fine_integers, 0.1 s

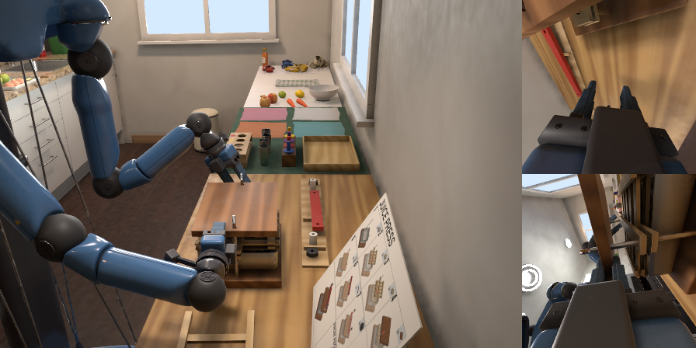R 529 73 154, -38 92 2, -1 1 -100, 16. L 407 415 111, 46 19 -87, -89 4 -46, 46. Base. Camera 1020 -752 709, -38 83 -40, 91 41 -3
52859,7250,15434,-15344,-3019,3104,1610,40735,41501,11068,-18770,18684,-2737,4605,0,0,0

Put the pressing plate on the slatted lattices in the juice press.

52760,7187,14300,-15104,-3035,3069,49,40700,41490,11109,-18766,18679,-2741,4605,11,22,-4
